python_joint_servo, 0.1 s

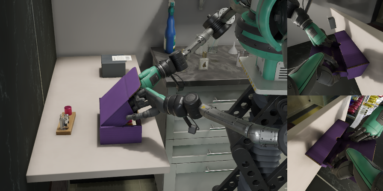R joints 24 48 -65 117 -21 -39 -14, 467 -96 101, 90 -25 -36, 19 96 -19, 0, tips 14 37 124, 22 52 125, 6 51 123, -11 43 56, -22 42 51. L joints -5 38 -40 118 -37 -22 -6, 437 81 103, 91 16 -38, -22 97 -13, 20, tips 15 -29 125, 24 -64 126, 6 -64 125, -10 -40 66, -21 -39 59. Torso joints 399. Base. Camera 347 1094 660, 4 -90 -44, -100 -5 2
right.servo_j([0.420, 0.842, -1.139, 2.033, -0.359, -0.682, -0.245])
right.gripper.move(0.000)
right.move_thumb(0.014, 0.037, 0.124)
right.move_index(0.022, 0.052, 0.125)
right.move_middle(0.006, 0.051, 0.123)
right.move_ring(-0.011, 0.043, 0.056)
right.move_little(-0.022, 0.042, 0.051)
left.servo_j([-0.084, 0.666, -0.700, 2.054, -0.650, -0.379, -0.106])
left.gripper.move(0.020)
left.move_thumb(0.015, -0.029, 0.125)
left.move_index(0.024, -0.064, 0.126)
left.move_middle(0.006, -0.064, 0.125)
left.move_ring(-0.010, -0.040, 0.066)
left.move_little(-0.021, -0.039, 0.059)
torso.move(0.399)
base.move(0.000, 0.000, 0.000)

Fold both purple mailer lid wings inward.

right.servo_j([0.422, 0.836, -1.141, 2.028, -0.360, -0.690, -0.250])
right.move_thumb(0.014, 0.056, 0.117)
right.move_index(0.021, 0.046, 0.122)
right.move_middle(0.006, 0.049, 0.122)
left.servo_j([-0.123, 0.689, -0.702, 2.098, -0.683, -0.392, -0.125])
left.gripper.move(0.038)
left.move_thumb(0.015, -0.018, 0.125)
left.move_index(0.024, -0.075, 0.126)
left.move_middle(0.006, -0.075, 0.125)
